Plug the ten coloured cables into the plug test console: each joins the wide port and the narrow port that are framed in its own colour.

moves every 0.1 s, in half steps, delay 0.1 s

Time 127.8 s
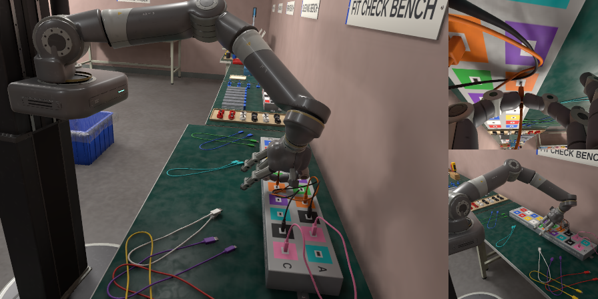C523 R546611464494585552400494499002t500484658i530594677m500510660r470594677e490506491

hold
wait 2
R496498498504502500500
R494498496506504500500
R496502496504504500500
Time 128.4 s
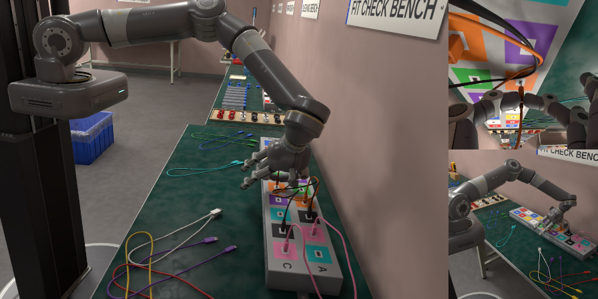C523 R546611464494584553400494499002t500484658i530594677m500510660r470594677e490506491

R498506500
R500508500
R500506500
R500504500
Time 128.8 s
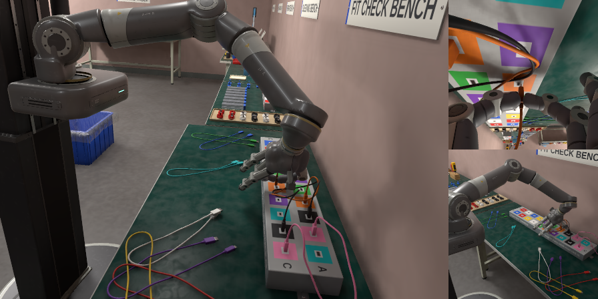C523 R545612464495584555400494501002t500484658i530594677m500510660r470594677e490506490

R500502500t500506497m500491495
Rt500507497m500489494
Rt500508496m500487493
Rt500510495m500485491
